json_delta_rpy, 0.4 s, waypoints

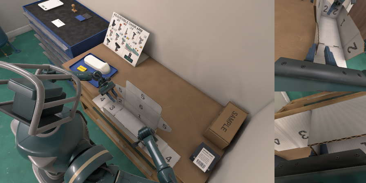R 417 -233 835, 35 1 -94, -3 100 0, 2. L 448 121 855, 1 -90 -44, -100 -1 0, 28. Base. Camera 43 -411 1845, 46 38 -80, 70 -71 5

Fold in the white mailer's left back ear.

{"right": {"position": {"x": -1.1, "y": -1.3, "z": -3.0}, "rotation": {"roll": -0.1, "pitch": 0.0, "yaw": -0.3}, "grip": 0.00}, "left": {"position": {"x": -40.0, "y": -37.1, "z": -1.3}, "rotation": {"roll": -5.5, "pitch": 0.1, "yaw": 0.4}}}
